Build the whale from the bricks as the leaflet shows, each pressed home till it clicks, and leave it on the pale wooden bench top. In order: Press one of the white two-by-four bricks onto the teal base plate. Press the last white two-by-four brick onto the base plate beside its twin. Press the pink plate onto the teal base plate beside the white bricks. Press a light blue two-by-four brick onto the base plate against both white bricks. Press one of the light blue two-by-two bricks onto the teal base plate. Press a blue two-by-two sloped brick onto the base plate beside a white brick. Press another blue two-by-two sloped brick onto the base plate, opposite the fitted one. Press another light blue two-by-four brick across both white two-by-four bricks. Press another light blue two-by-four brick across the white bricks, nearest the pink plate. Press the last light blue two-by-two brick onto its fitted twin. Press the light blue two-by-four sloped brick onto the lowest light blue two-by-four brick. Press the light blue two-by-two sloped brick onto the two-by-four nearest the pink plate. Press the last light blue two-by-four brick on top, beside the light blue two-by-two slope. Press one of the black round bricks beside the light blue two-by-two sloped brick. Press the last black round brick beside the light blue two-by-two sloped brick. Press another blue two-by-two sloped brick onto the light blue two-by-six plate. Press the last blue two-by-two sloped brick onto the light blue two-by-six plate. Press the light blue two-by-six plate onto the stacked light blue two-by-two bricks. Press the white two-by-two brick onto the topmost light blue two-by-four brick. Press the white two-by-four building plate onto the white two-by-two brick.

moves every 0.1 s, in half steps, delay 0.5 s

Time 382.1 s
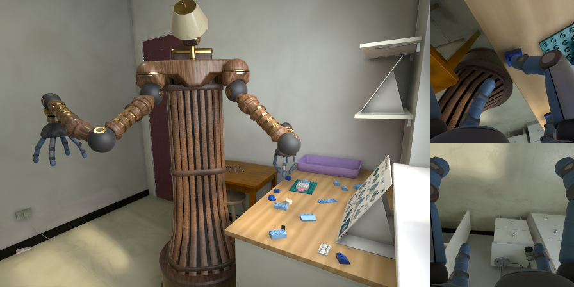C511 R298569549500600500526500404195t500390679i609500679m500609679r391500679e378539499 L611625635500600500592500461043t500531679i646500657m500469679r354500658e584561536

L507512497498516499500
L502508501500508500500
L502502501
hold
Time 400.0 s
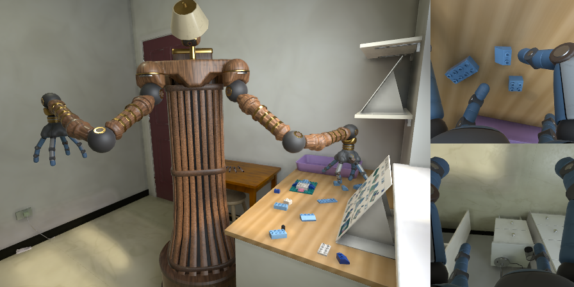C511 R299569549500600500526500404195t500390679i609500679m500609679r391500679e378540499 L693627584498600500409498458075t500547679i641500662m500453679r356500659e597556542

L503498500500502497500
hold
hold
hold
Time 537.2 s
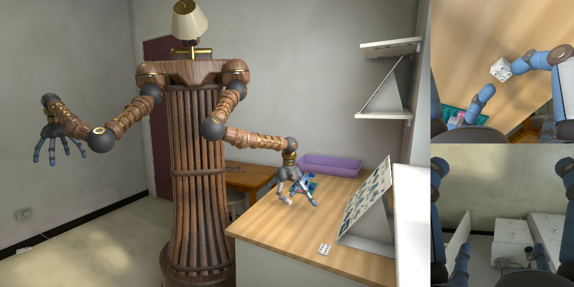C511 R298569549500600500526500404195t500390679i609500679m500609679r391500679e378540499 L588633542500600500423500436040t500530663i645500659m500470663r356500660e495534508

L502510501
L502504501
L500502503
Lt500497500i501500499m500503500r498500498
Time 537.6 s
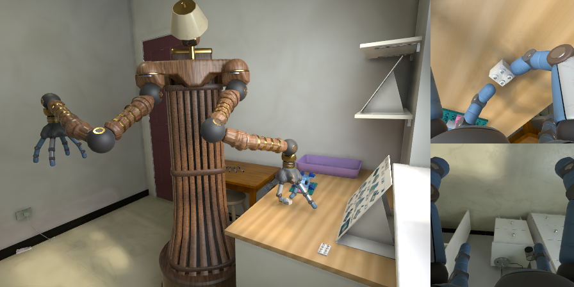C511 R298569549500600500526500404195t500390679i609500679m500609679r391500679e378540499 L588637542500600500423500436040t500530663i645500659m500470663r356500660e495536509

Lt500495500m500505500
L502500501t500495500
Lt500495500i502500498m500505500
Lt500495500m500505500
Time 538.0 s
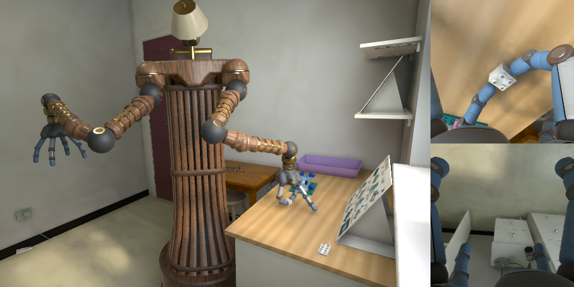C511 R298569549500600500526500404195t500390679i609500679m500609679r391500679e378540499 L588638543500600500423500436040t500530663i645500659m500470663r356500660e495537509

Lt500498500m500502500
Lt500495496i501500499m500508494r498500498
Lt500490492i497500502m500517488r502500501
Lt500486488i494500505m500523482r506500505
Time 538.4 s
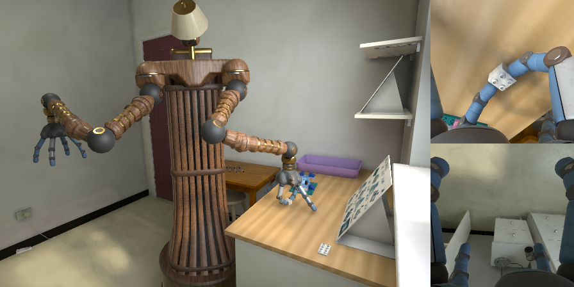C511 R298569549500600500526500404195t500390679i609500679m500609679r391500679e378540499 L588638542500600500423500436029t500524663i644500660m500475663r357500661e495537509

Lt500487490i492500506m500521484r507500506
Lt500486491i494500504m500522485r506500504
Li496500503r505500504
Li499500501r505500503
L502498501m500522484r506500504
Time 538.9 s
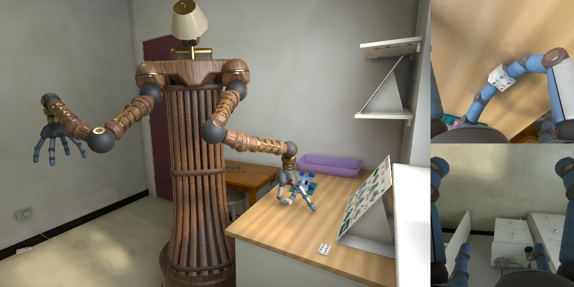C511 R298569549500600500526500404195t500390679i609500679m500609679r391500679e378540499 L588638542500600500423500436026t500522662i639500663m500477662r361500663e495537509

L500488503
L504478505500504500500t500486490i499500500r505500503
L514466518500512500500
L527458534499524502500
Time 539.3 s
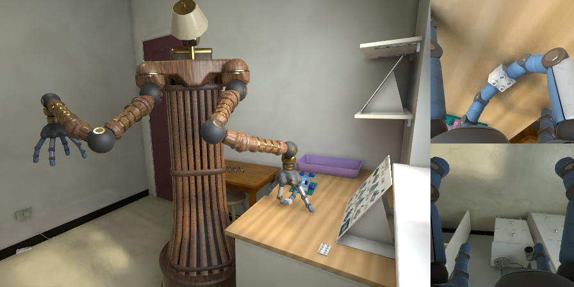C511 R298569549500600500526500404195t500390679i609500679m500609679r391500679e378540499 L588638542500600500423500436025t500522662i629500671m500477662r368500669e495537509

L544452556499540502500i495500503r502500501e544538504
L558450576500554500500i493500504e563560511
L568452591500564500500
L574454600500570500500
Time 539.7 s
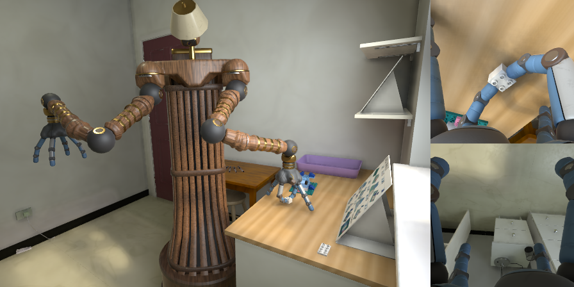C511 R298569549500600500526500404195t500390679i609500679m500609679r391500679e378540499 L588635543500600500421500438025t500522662i628500671m500477662r375500673e495536509

L577460602499572502500i497500501r502500501
L577470602499572502500e617588557
L572484596500568500500i497500501e616546537
L563496584500560500500i496500501r502500500e609504512
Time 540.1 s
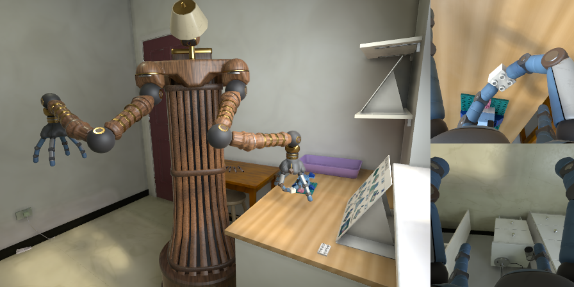C511 R298569549500600500526500404195t500390679i609500679m500609679r391500679e378540499 L599624556501600500405501468025t500522662i624500674m500477662r377500674e509549512

L549508562500544500500e586486500
L533518543501528498500i498500501r502500501e554484497
L518522523500516497500r504500502e525484493
L506522509e505486489
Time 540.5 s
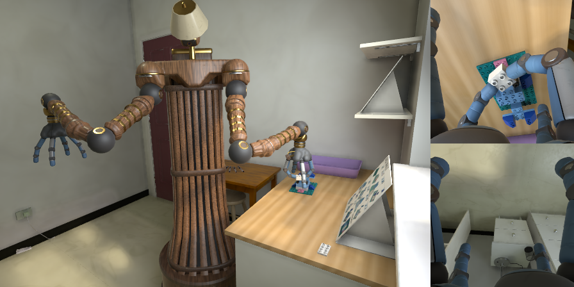C511 R298569549500600500526500404195t500390679i609500679m500609679r391500679e378540499 L615616578500600500403500523025t500522662i620500675m500477662r378500675e535566522

L500514503e495490489
hold
hold
hold
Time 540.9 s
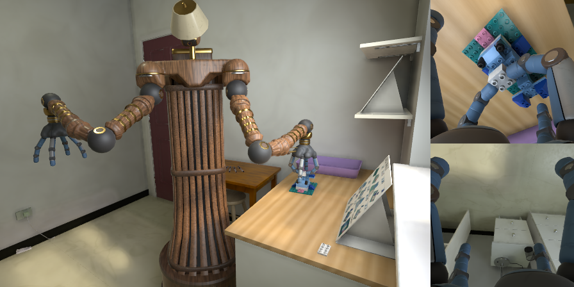C511 R298569549500600500526500404195t500390679i609500679m500609679r391500679e378540499 L624618590499600500414500551025t500522662i616500677m500477662r380500675e550564522

L500502503
L500504503
L502506501
L502506501
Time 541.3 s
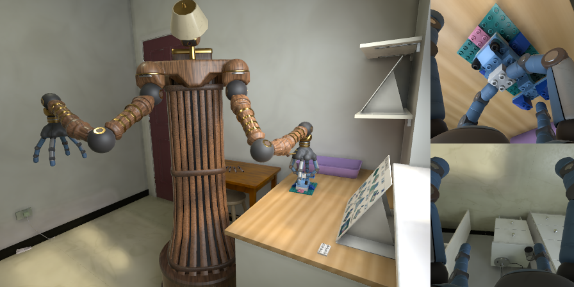C511 R298569548500600500526500404195t500390679i609500679m500609679r391500679e378540499 L625621590500600500414500552025t500522662i616500677m500477662r384500677e550562521

L500506503
L500508503
L502510501
L502512501
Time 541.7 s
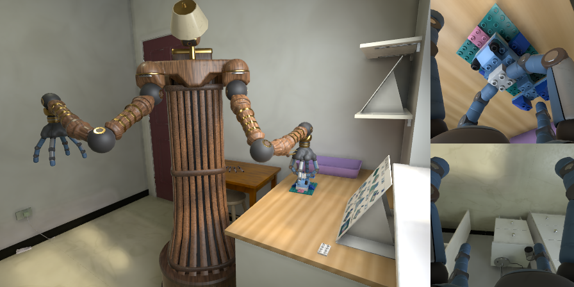C511 R298569549500600500526500404195t500390679i609500679m500609679r391500679e378540499 L625621590500600500414500552025t500522662i616500677m500477662r384500677e549563521

L500512503
L500514503
hold
L502514501
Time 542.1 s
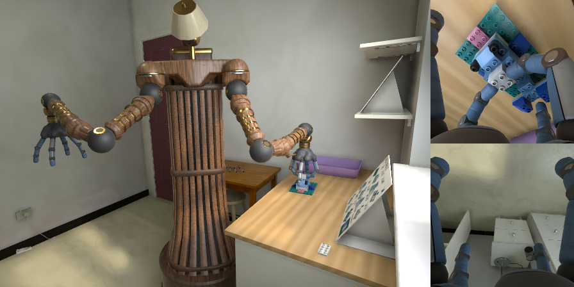C511 R298569549500600500526500404195t500390679i609500679m500609679r391500679e378540499 L625623590500600500414500552025t500522662i616500677m500477662r384500677e549563521

hold
hold
L502508501t500493496m500512493
L502504501t500500501m500501500
L502502501t500501500m500499500
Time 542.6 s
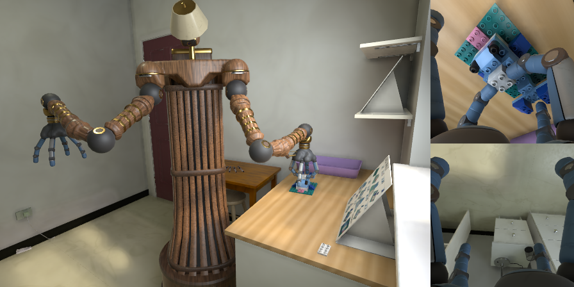C511 R298569549500600500526500404195t500390679i609500679m500609679r391500679e378540499 L625623590501600500414501552026t500522661i616500677m500477661r384500677e549563521

L500500503t500502500
L500500503t500502499m500498500
L502496501t500503500m500498500
L500486500t500504500m500496500e504482488
L500478497i502500499r498500499e509466477
L496470485502500501500t500503501i515500492r484500492e505452466
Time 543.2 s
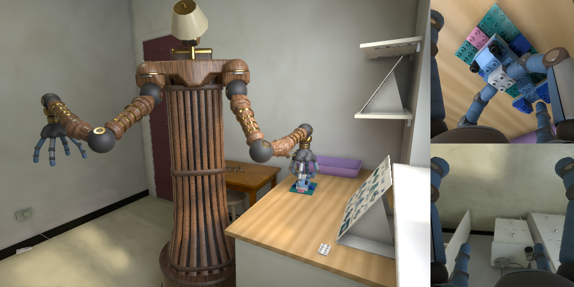C511 R298569549500600500526500404195t500390679i609500679m500609679r391500679e378540499 L625623590500600500414500552029t500524662i616500677m500475662r384500677e549563521

L493466465i517500491m500498501r478500487e486456465
L487470439i520500488r479500486e456462466
L481478417i516500489e431462465
L477484398t500501500i512500491r491500493e415458464
L477488385i508500493e409456469
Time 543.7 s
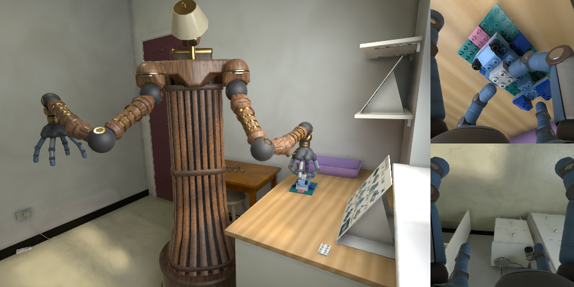C511 R298569549500600500526500404195t500390679i609500679m500609679r391500679e378540499 L624618589500600500414500552038t500528662i619500675m500471662r380500675e551557517

L475494381r492500493e409458476
L475498381i503500497r495500496e414460483
L475502381i504500497r495500496e421464487
L475504381e428466490
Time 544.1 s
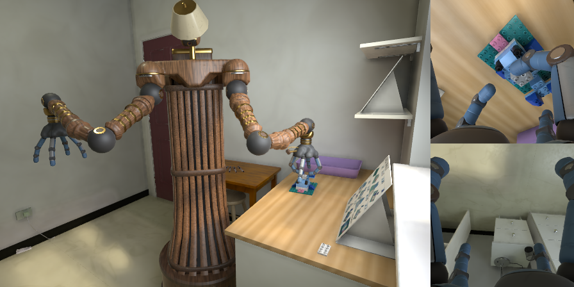C511 R298569549500600500526500404195t500390679i609500679m500609679r391500679e378540499 L621613574500600500414500552040t500529662i640500663m500470663r364500666e537548509

L475506381i502500498
L475508381i501500499r498500498e443494508
L476510382e451496509
L476512382e463486503
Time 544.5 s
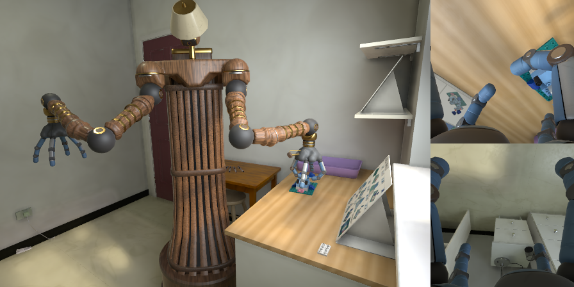C511 R298569548500600500526500404195t500390679i609500679m500609679r391500679e378540499 L615612547500600501414500551040t500530662i643500660m500470663r357500660e518540505

L475514381e471482499
L475514381e480484498
L476516382e487486498
L476518382e497488498
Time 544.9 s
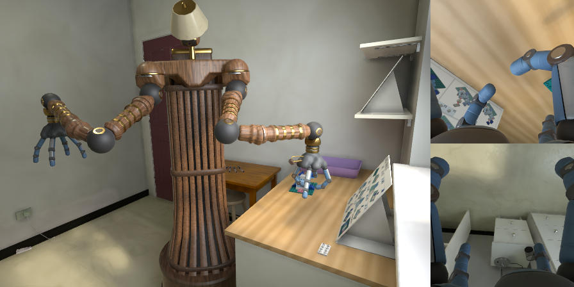C511 R298569548500600500526500404195t500390679i609500679m500609679r391500679e378539499 L609614520500600501414499551040t500530662i646500657m500470663r356500659e506536506

L475520381e505492496
L475524381e513496495
L478528383e522500494
L479530392e529502494
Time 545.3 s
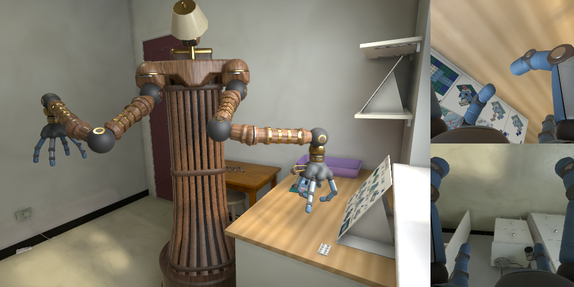C511 R298569548500600500526500404195t500390679i609500679m500609679r391500679e378540499 L602618490500600501414499551040t500530662i646500657m500470663r356500659e501532506

L483534411e532508496
L487536432e533514499
L493534458e527514500
L498528482
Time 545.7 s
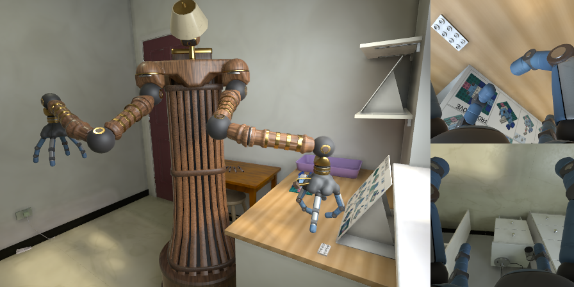C511 R298569549500600500526500404195t500390679i609500679m500609679r391500679e378540499 L596623463500600502414499551040t500530662i646500657m500470663r356500659e504531504

L502516497
hold
hold
hold
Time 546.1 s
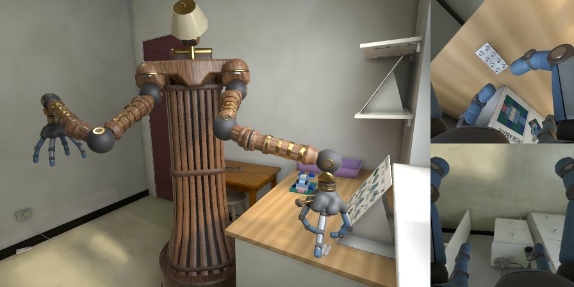C511 R298569548500600500526500404195t500390679i609500679m500609679r391500679e378539499 L592631447500600501414499552040t500530662i646500657m500470663r356500659e510533504

hold
L502510501
L502522501
L502526504500502500500
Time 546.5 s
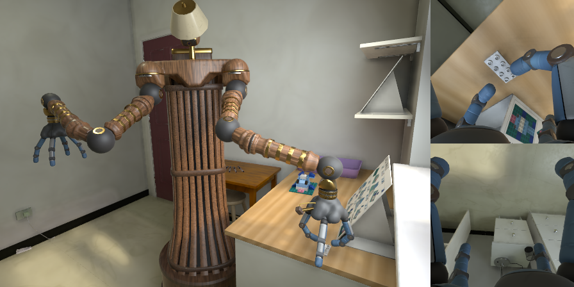C511 R298569549500600500526500404195t500390679i609500679m500609679r391500679e378539499 L592633446500600500414500552040t500530662i646500657m500470663r356500659e510534504

L503526502
L502522501
L500514503
hold
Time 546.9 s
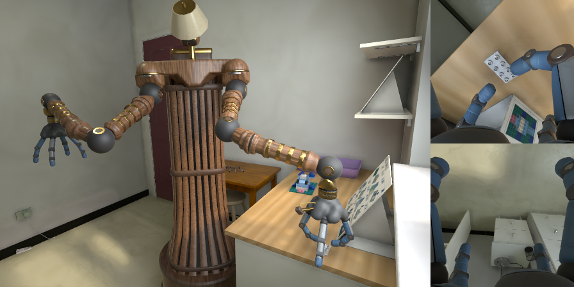C511 R298569549500600500526500404195t500390679i609500679m500609679r391500679e378539499 L592634446500600500414500552040t500530662i646500657m500470663r356500659e511535504

hold
Lt500497500m500502500r498500498
Lt500495500m500505500
hold
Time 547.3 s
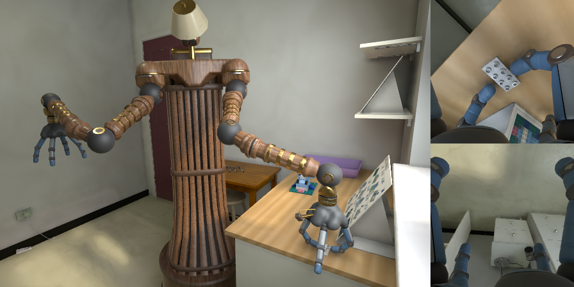C511 R298569549500600500526500404195t500390679i609500679m500609679r391500679e378539499 L592640446500600501415500552040t500530662i646500657m500470663r356500659e513538505

Lt500496500m500505500
Lt500496500m500505500
Lt500496500m500505500
Lt500496500m500505500
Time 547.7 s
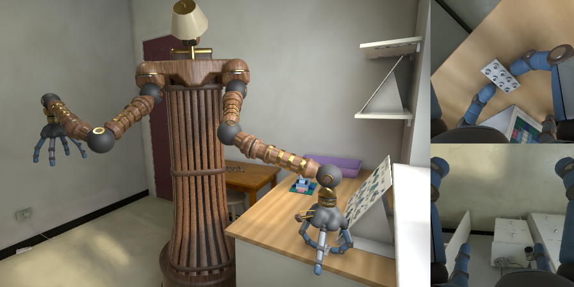C511 R298569549500600500526500404195t500390679i609500679m500609679r391500679e378539499 L592640446500600500415500552036t500528662i646500657m500472663r357500660e513538505

Lt500499499i499500501m500502498r498500498
Lt500498497i493500506m500505496r502500501
Lr505500504
Lt500496498i492500506m500506497r506500505
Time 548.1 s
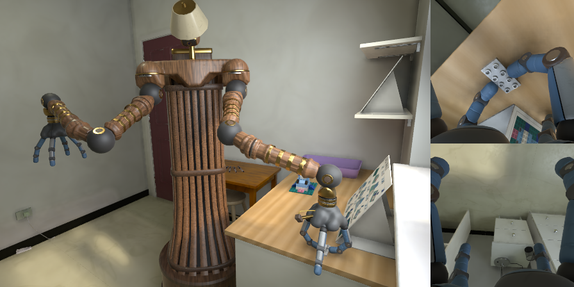C511 R298569549500600500526500404195t500390679i609500679m500609679r391500679e378539499 L592640446500600500415500552027t500523663i646500657m500477663r357500660e512538505

L502498501i492500506r504500503
L502494501i492500506r503500502
L502488501i492500505r503500502
L500484503i492500505r503500502
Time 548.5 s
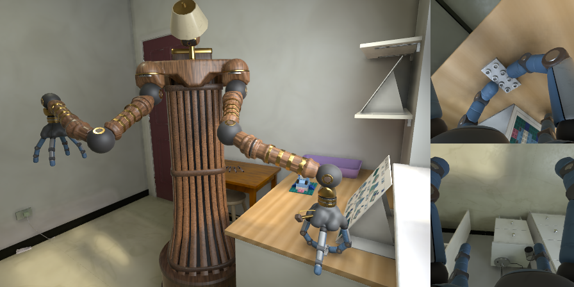C511 R298569549500600500526500404195t500390679i609500679m500609679r391500679e378540499 L592640446500600500415500552026t500523662i641500662m500478662r362500665e513538505

L500482503i492500505r504500503e499488494
L503482502i492500505r504500503
hold
L500496503r499500499
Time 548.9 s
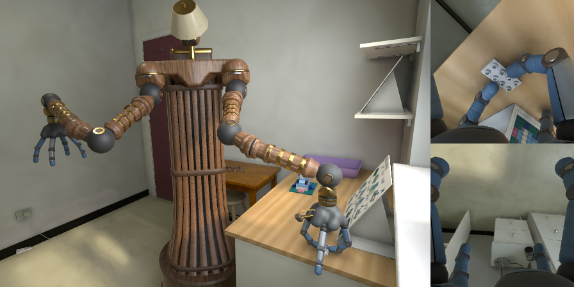C511 R298569549500600500526500404195t500390679i609500679m500609679r391500679e378540499 L592639446500600500415500552025t500522663i632500668m500478663r367500668e512537505

hold
hold
L500488503t500495497i500500499m500507496r501500500
L503474507500498500500t500492495i502500499m500512492
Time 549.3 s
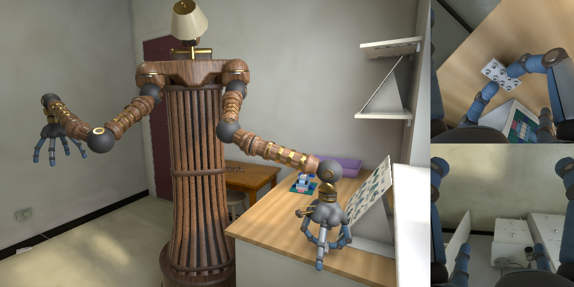C511 R298569549500600500526500404195t500390679i609500679m500609679r391500679e378540499 L592636446500600500415500552025t500522663i623500674m500478663r370500671e511535504

L506462519500494500500t500491494i502500499m500513491r503500502
L509458536500490500500m500514491r505500503
L514458559500482500500t500490493i499500500m500515490e477480498
L519460583500474500500i498500501e477480498
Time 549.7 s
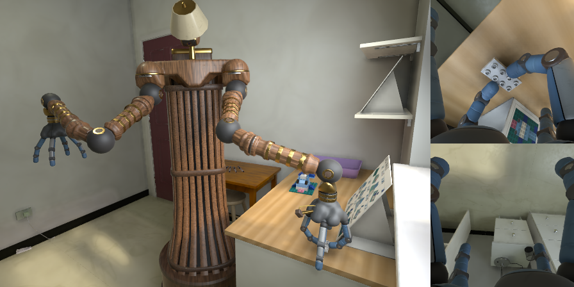C511 R298569548500600500526500404195t500390679i609500679m500609679r391500679e378540499 L592635446500600500415500552025t500522663i621500675m500478663r369500670e511535504

L524464604500468500500t500489493i497500501m500516489r503500501e477486501
L526472617502464501500t500489492i497500501m500517488r503500502e484492501
L529478621502462501500i496500502m501518488r504500502e493494500
L527482623502462501500t500488491m501518487r505500502e498496499
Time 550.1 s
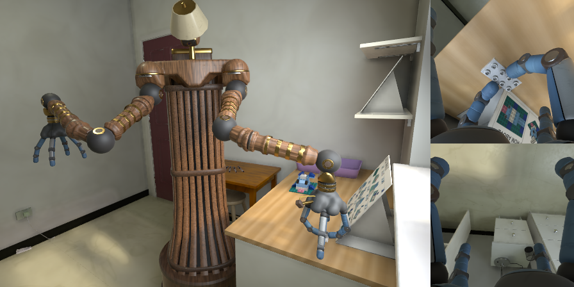C511 R298569549500600500526500404195t500390679i609500679m500609679r391500679e378540499 L594626454500600500411500545025t500522663i623500674m500478663r374500672e506531504

L529486621502462501500i497500502r503500501e507498497
L529488621502462501500r504500501e515500496
L530490623504462501500e523502495
L527492623503462502500e532502493
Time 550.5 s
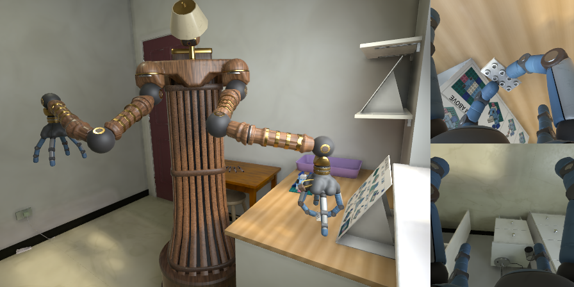C511 R298569549500600500526500404195t500390679i609500679m500609679r391500679e378540499 L599619478500600499402501520025t500522663i619500675m500478663r378500674e501528504

L529494621502462501500e537504492
L530494623503462500500e545506493
L529496621502464501500e552508493
L527496620502464501500e562510496
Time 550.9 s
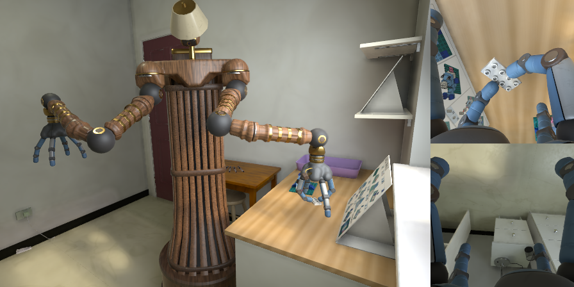C511 R298569549500600500526500404195t500390679i609500679m500609679r391500679e378540499 L605616504500600499400500491025t500522663i617500677m500478663r383500676e503528503

L527498623502462501500e568514497
L529498621500462500500e579512500
L530500620500464500500e586512503
L527502620502464501500e592516509
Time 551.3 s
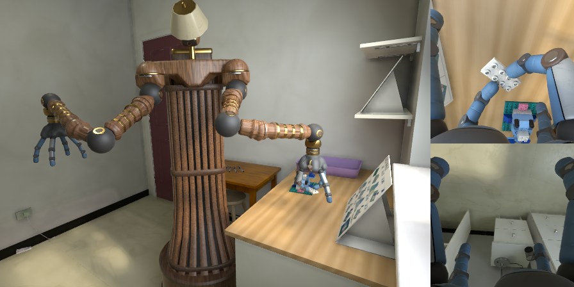C511 R298569549500600500526500404195t500390679i609500679m500609679r391500679e378540499 L612615530500600499407500463025t500522663i616500677m500478663r384500676e514528502

L527502620503462500500e593518515
L528502616503464500500e598516521
L524504601500470500500
L519506583500476500500
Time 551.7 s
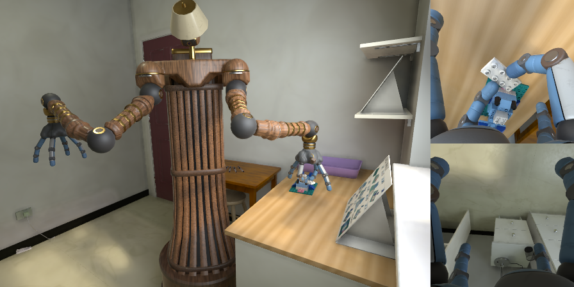C511 R298569549500600500526500404195t500390679i609500679m500609679r391500679e378539499 L618614557500600499421499438025t500522663i616500677m500478663r384500676e532531501

L512506558503482500500i499500500r501500501
L507506535501490498500
L502504514500496500500
L499500504
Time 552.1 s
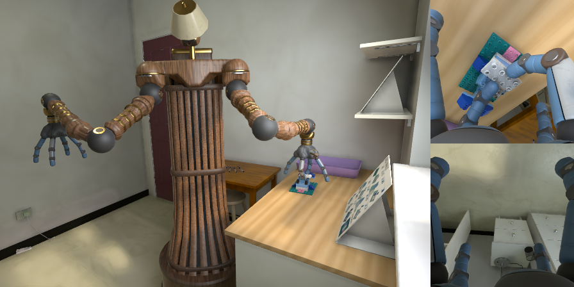C511 R298569549500600500526500404195t500390679i609500679m500609679r391500679e378540499 L624615584500600499442499418025t500522663i616500677m500478663r384500676e555535506

hold
L502500501501500498500
hold
L500500503
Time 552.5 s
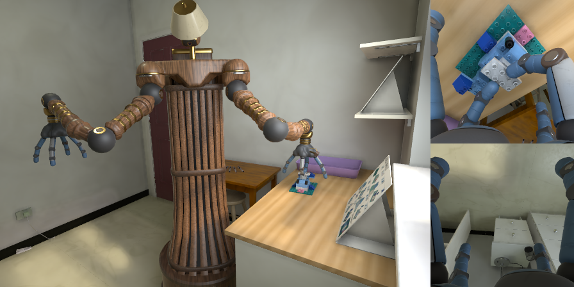C511 R298569549500600500526500404195t500390679i609500679m500609679r391500679e378540499 L625617590500600500448500414025t500522663i615500677m500478663r384500677e563537509

hold
hold
hold
L499498502
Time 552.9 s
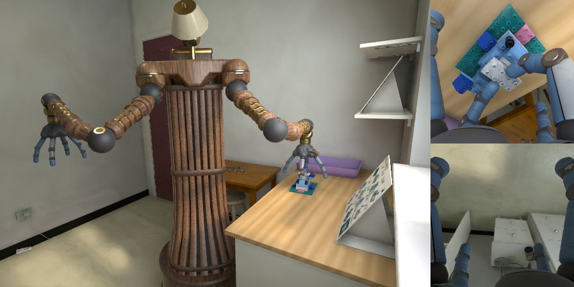C511 R298569549500600500526500404195t500390679i609500679m500609679r391500679e378540499 L625617590500600500448500414025t500522663i615500677m500478663r385500677e562537509

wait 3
L500502500
L499506502499500502500
L499506502
L500506503
L502506501
L500504503
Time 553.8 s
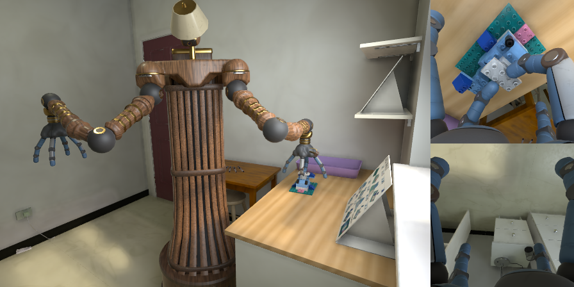C511 R298569549500600500526500404195t500390679i609500679m500609679r391500679e378540499 L625616590500600500448500414025t500522663i615500677m500478663r385500677e562537509

hold
hold
L499508502
L499512502
